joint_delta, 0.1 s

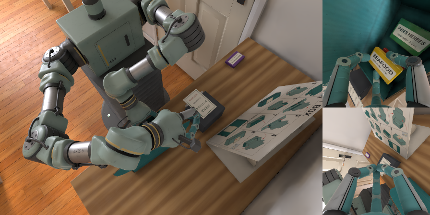R joints 103 31 -72 75 -76 83 -60, 572 -30 283, 8 83 -55, -6 -55 -83, 0, tips 0 -7 146, 6 5 147, -7 5 146. L joints 114 -9 -103 108 -144 107 -42, 467 -118 72, 67 3 -74, -45 -78 -44, 48, tips 0 35 147, 21 -12 144, -32 -18 147. Torso joints 204. Base. Camera 695 -210 804, -36 23 -90, 65 75 -7

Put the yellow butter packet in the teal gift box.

R500500500500500499501500t500504499i496498498m504498498 L483490477492485492509485t500496498i500500500m504505499 B500500500
